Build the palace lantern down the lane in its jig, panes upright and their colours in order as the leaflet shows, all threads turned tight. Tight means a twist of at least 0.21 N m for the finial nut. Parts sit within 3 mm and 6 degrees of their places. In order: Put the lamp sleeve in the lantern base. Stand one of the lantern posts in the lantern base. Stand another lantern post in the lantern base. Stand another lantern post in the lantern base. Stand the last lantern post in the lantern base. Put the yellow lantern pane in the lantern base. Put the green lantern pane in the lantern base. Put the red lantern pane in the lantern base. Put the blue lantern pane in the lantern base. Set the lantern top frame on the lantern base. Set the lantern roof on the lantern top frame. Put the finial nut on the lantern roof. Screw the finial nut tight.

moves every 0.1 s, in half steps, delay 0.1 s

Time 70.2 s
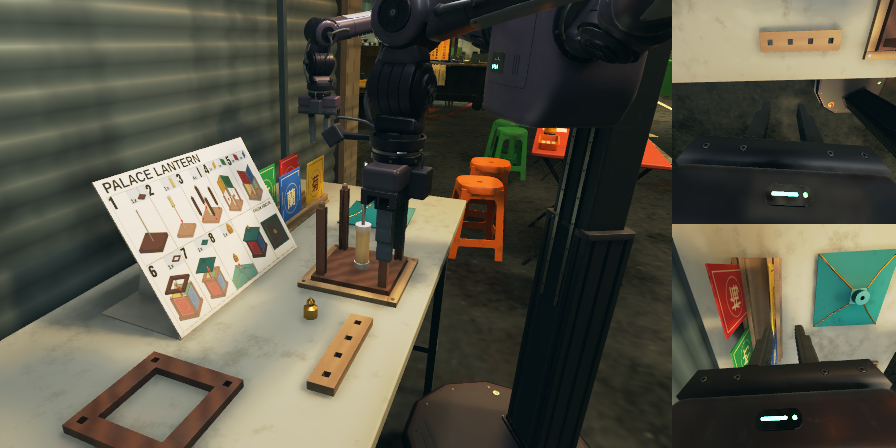C522 R490572588500600500595500468028e557483611 L521568395500600500547500588034e585475365

R489532524499510502500
R499526508500504500500
R502516501
hold
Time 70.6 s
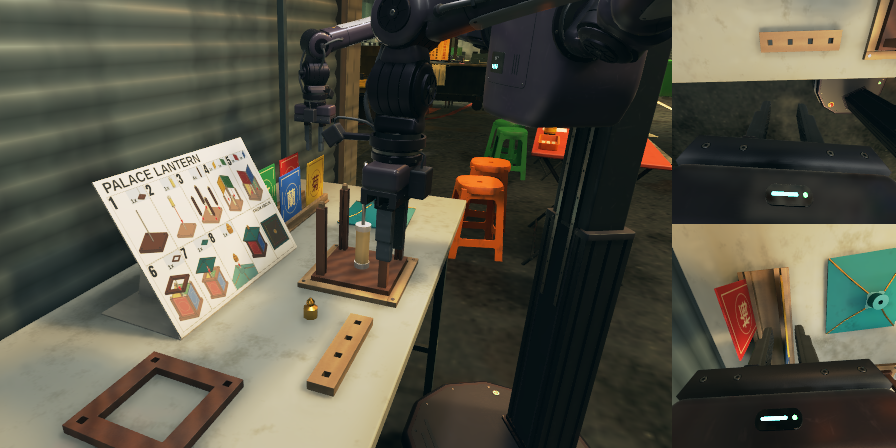C522 R489578591500600500593500463028e556485610 L522568395500600500547500588034e585475365

hold
hold
R504510499
R504524499
R503542499502500501500
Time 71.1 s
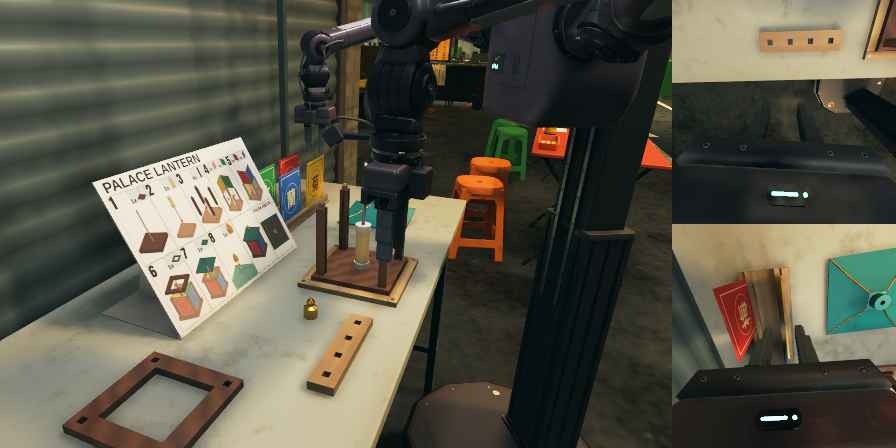C522 R489580591500600500593500463028e556486610 L522568395500600500547500588034e585475365

R503552499
R503546497
R503530499
R502514501
